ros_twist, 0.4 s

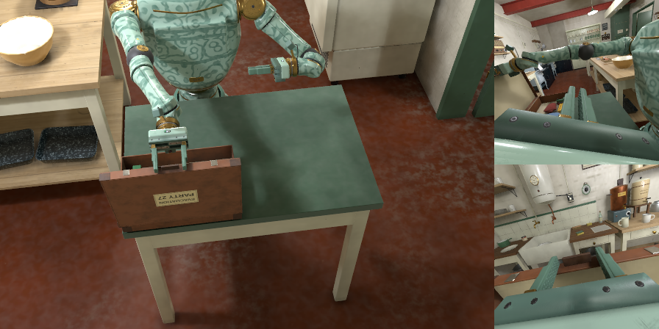R 879 -90 360, 99 0 -11, 0 -100 1, 69. L 456 197 319, 0 -100 0, -91 0 -42, 8. Base. Camera 1883 32 1542, -64 6 -77, 12 99 -2

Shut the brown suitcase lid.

right_twist: {linear: {x: -0.003, y: 0.001, z: -0.001}, angular: {x: 0.01, y: -0.03, z: 0.00}}
right_gripper: {position: 0.066}
left_twist: {linear: {x: 0.000, y: 0.000, z: 0.000}, angular: {x: 0.00, y: 0.00, z: 0.00}}
left_gripper: {position: 0.009}
cmd_vel: {linear: {x: 0.000, y: 0.000}, angular: {z: 0.000}}
